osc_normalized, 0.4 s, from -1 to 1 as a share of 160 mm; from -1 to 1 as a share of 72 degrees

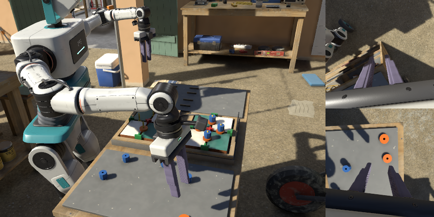R 556 -577 107, 13 -6 -99, -46 -89 0, 47. L 377 411 126, 0 0 -100, 60 80 0, 29. Camera 556 -1146 659, -6 87 -48, 100 4 -4

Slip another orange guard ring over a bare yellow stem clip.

[0.040, -0.202, -0.260, 0.000, -0.010, -0.040, 0.27, 0.000, 0.000, 0.000, 0.000, 0.000, 0.000, 0.54]
